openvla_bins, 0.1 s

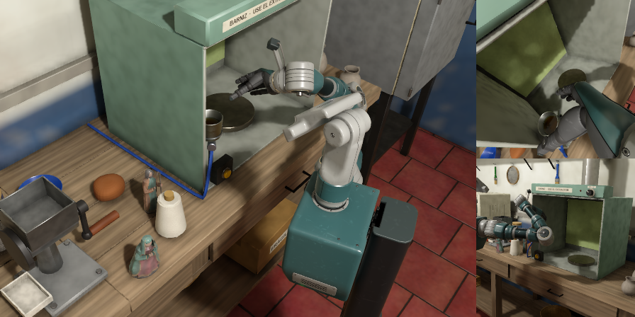R -4 -193 1444, -87 36 35, 17 -46 87, 96, tips 15 -12 123, 21 106 124, 4 106 125, -13 107 122, -28 104 102. Camera 1183, 5 -74 -67

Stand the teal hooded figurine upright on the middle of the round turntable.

128 134 122 126 124 118 255 128 128 128 128 128 128 128 128 128 128 128 128 128 128 128
